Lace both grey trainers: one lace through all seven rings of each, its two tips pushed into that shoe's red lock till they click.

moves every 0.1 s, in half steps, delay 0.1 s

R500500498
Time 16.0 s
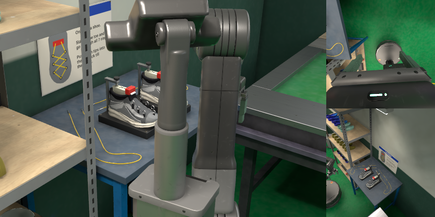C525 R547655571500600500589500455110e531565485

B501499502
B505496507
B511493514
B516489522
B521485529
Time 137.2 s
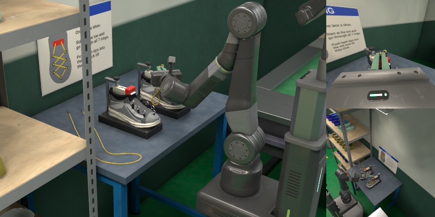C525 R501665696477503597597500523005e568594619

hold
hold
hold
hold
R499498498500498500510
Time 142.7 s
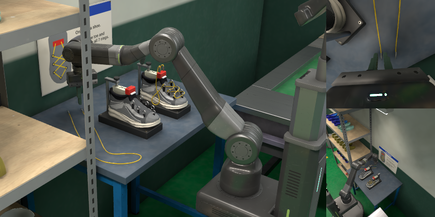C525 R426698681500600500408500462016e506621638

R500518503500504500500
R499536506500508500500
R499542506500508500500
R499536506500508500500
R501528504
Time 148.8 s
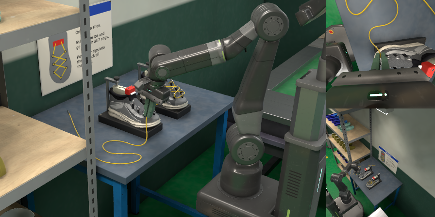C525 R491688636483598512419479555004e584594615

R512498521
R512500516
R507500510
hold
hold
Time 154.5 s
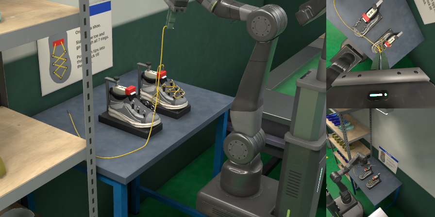C525 R508619678483598512469483593004e581593612

R497574485494532502500
R495600479492542503500
R494616477491550501500
R494624475490552503500
R493628473490554503500
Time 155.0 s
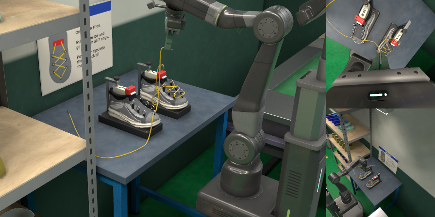C525 R507641674486598511502489599004e586594609

R495626472490554503500
R496626473490552503500
R505620472490542500500
R515612472490532497500
R524602471494522495500
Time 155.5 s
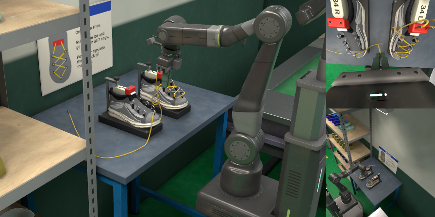C525 R506675667489599508547498588004e585594611

R532596470493512493500
R540590469491506491500
R542584470493502490500
R539566472494500492500
R537546476495500493500
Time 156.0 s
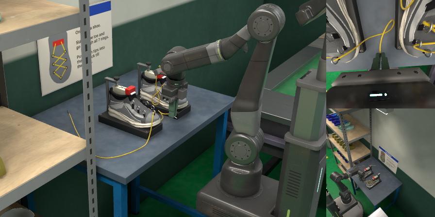C525 R515702659497600502557500582004e581593613

R532528480
R526514481
R516504488
hold
hold
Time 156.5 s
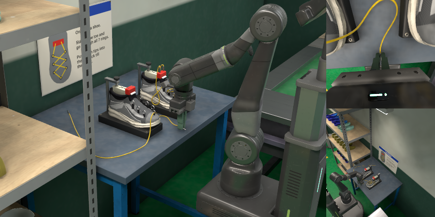C525 R523709653500600500557500582004e583594612

hold
R498500501500500500510
hold
hold
hold
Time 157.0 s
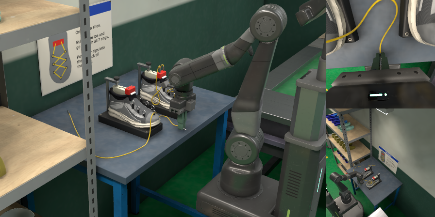C525 R523709653500600500557500582004e583594612

hold
hold
R497500502
R490500507
R484500512
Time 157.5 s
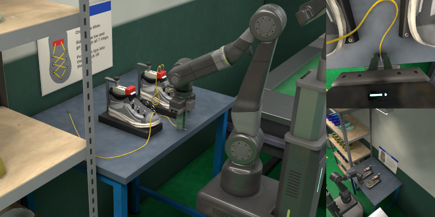C525 R522709654500600500557500582014e583593613

R484504512
R489504508
hold
hold
hold
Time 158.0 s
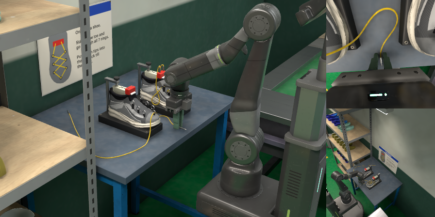C525 R519709656500600500557500582014e578593614

hold
hold
hold
R500502500500500500486
hold
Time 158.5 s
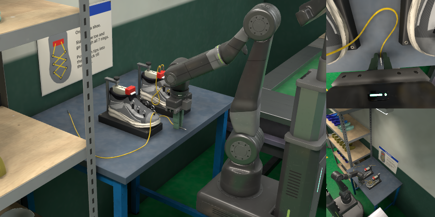C525 R519709656500600500557500582014e578593614

hold
hold
hold
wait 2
R500490500501512502500
R498476501502526506500
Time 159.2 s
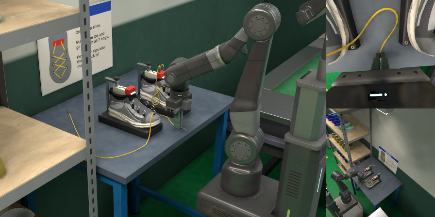C525 R519709656500600500557500582004e578593614

R495458503503544510500
R491446504503562515500
R482444506500574517500
R476450507499578520500
R471458511498580521500
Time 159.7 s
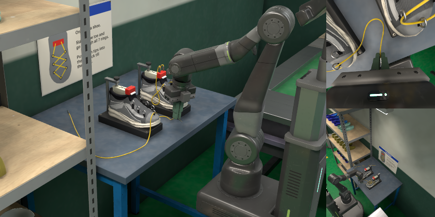C525 R517698657490599504588507548004e589594610

R465464513496580522500
R462470515495580523500
R460472516495580523500
R465476513493570522500
R470482509496558518500
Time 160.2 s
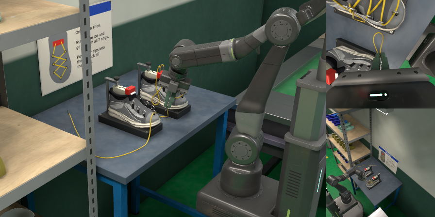C525 R507688660476596514593527475004e594595609

R473494500498540514500
R476504490499520508500
R486506490500508503500
hold
hold
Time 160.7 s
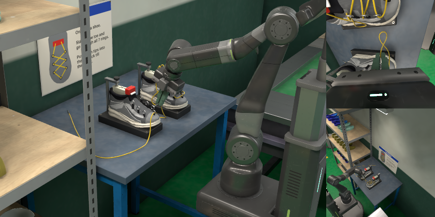C525 R501687660472594520577535447004e593595610

hold
R494500495
R488500486
R486500480
R487500478
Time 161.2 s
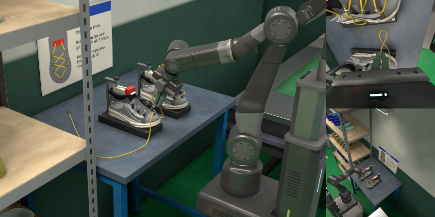C525 R499687658472594520577534447004e592595611

R486500480
R487500482
R492500489
hold
hold
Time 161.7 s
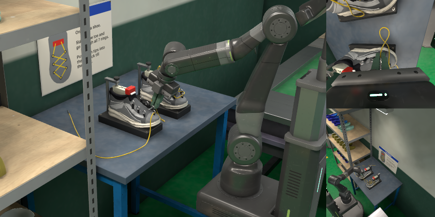C525 R496687653472594520577534447004e591594613

R501500502500500500510
R501500502500500500509
R500500500
hold
R500496500
R505484497498502501500
R507474493495502503500
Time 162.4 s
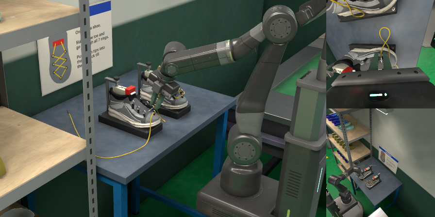C525 R496687653472594520577534447013e592594613

R498478484484506509500
R487490478473510514500
R479504478474510516500
R478514483478508513500
R483522490
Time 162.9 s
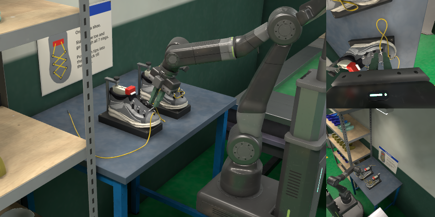C525 R495683649464593507570532437013e595595611

R487524499
R493516500498500501500
hold
hold
R501500502500500500487
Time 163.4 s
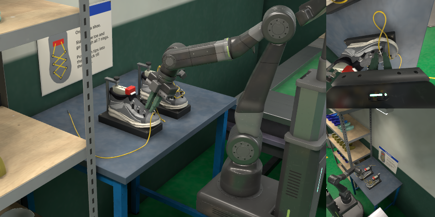C525 R492688648461592502568530433013e591594611

hold
R500500500
hold
hold
hold
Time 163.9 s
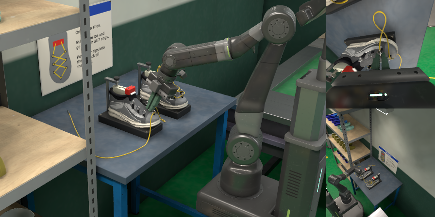C525 R492688648461592502568530433004e591594611

R499498498
R494492487502498499500
R488484476503496498500
R490464475507488495500
R490444475510480493500
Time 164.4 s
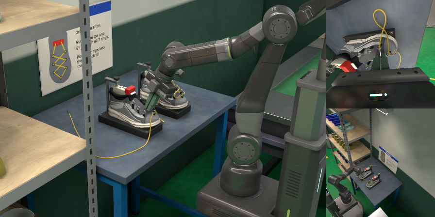C525 R490685645462592503570531436004e591594612

R478422472512474489500
R460408465511472487500
R448396458510468486500
R444390456511468485500
R443388454512468486500
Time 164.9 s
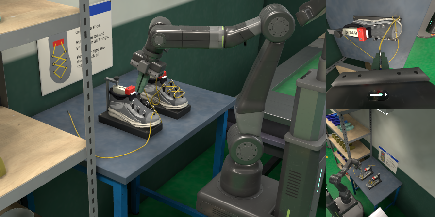C525 R481661635471596504587528460004e589594615

R443388457512466486500
R443388457510466486500
R446392458510468486500
R453406465509474489500
R462426471509478491500
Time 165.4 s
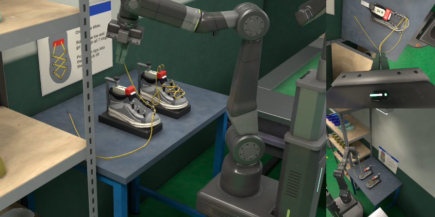C525 R466631624482598508598518491004e569593614

R473456480505480494500
R481490484504482495500
R490528485505478497500
R493558483505470497500
R491590477504458495500
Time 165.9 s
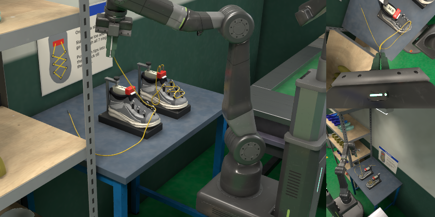C525 R460628618486598510598513512004e557595612

R489612471504448495500
R488626466505442494500
R488628466505442494500
R490630465505442494500
R495628465505444494500
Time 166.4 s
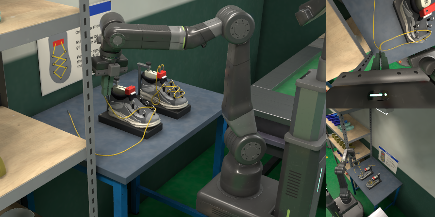C525 R457660609488599508581505558004e557595611

R509620464503456493500
R522610462499468491500
R537600462496480491500
R547592462493488490500
R552586463493496490500
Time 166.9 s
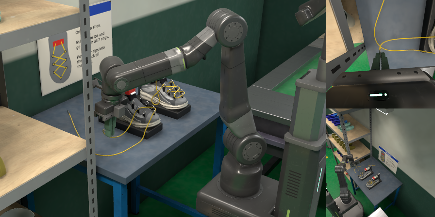C525 R462691599493600505558500581004e551597607

R555580463493500490500
R551562469494500492500
R545542473
R535524477
R527510483499500498500
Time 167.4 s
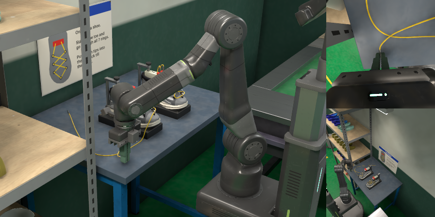C525 R475708590499600501557500582004e550597604

R516502491
hold
hold
R501500502
hold
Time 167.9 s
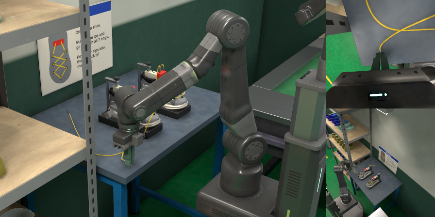C525 R477709588500600500557500582004e551597604

hold
R501500502500500500510
hold
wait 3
R496498505
R487498509
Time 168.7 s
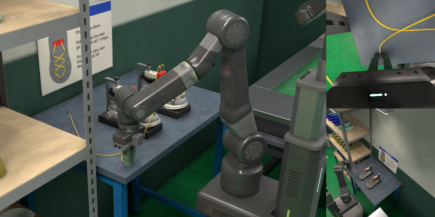C525 R477709588500600500557500582014e551597604

R480500514
R479500515
R482500516
R486502512
R493502507
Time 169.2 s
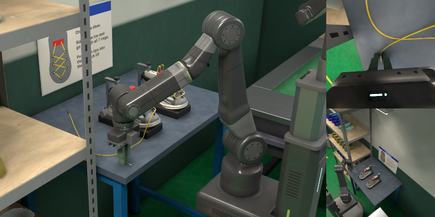C525 R472709591500600500557500582014e547598604

R496502505
hold
hold
hold
R500500503500506500500
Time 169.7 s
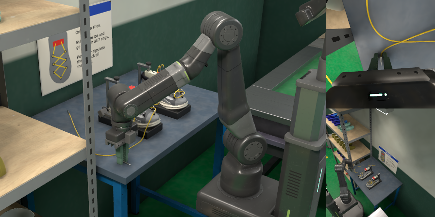C525 R471709592500600500557500582014e546598604

R501498504500512500500
R500500507500510500500
R502502506501506502500
R501502504
hold
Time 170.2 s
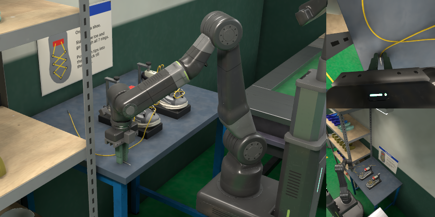C525 R471709593500600500562500578014e546598604

hold
R501502502500500500486
hold
hold
hold
hold
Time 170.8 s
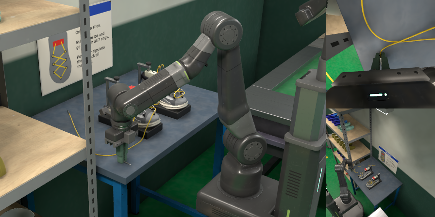C525 R471709593500600500562500578004e546598604

hold
R501494502501492502500
R501478504505478504500
R501456509510458507500
R500440517517436510500
R502434533523422511500
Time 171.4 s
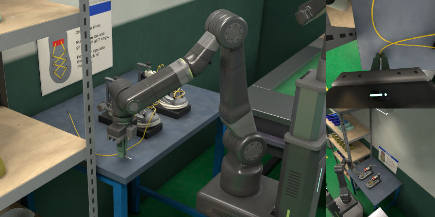C525 R471703594495600505543497590004e550597605

R505440553526418509500
R509450575530416508500
R510460591533416506500
R511466598535416505500
R512468600537418503500
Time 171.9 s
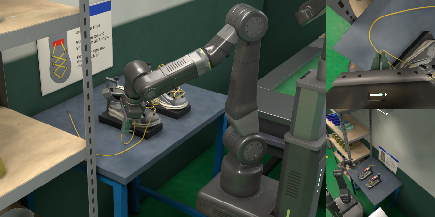C525 R472689612478595521468473591004e566594612

R512472592534426503500
R509478575527440503500
R508488556518460502500
R507500541511478502500
R507506527
